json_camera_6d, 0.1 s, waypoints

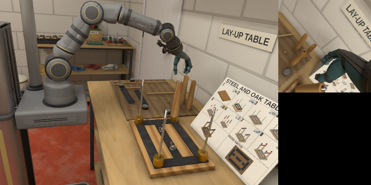R 201 -99 1019, -6 91 40, 93 -10 36, 41, tips 13 13 104, 20 66 105, 5 66 105. Base. Camera 571, 9 -91 -40
{"arm": {"position": [0.201, -0.099, 1.019], "rotation": [-0.368, -0.392, 0.843, 0.928, -0.100, 0.359], "gripper": 0.041, "thumb": [0.013, 0.013, 0.104], "index": [0.020, 0.066, 0.105], "middle": [0.005, 0.066, 0.105]}, "base": [0.000, 0.000, 0.000]}

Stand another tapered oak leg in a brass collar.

{"arm": {"position": [0.209, -0.100, 1.109], "rotation": [-0.625, -0.346, 0.700, 0.779, -0.212, 0.590], "gripper": 0.040, "thumb": [0.012, 0.013, 0.104], "index": [0.020, 0.065, 0.105], "middle": [0.005, 0.065, 0.105]}, "base": [0.000, 0.000, 0.000]}
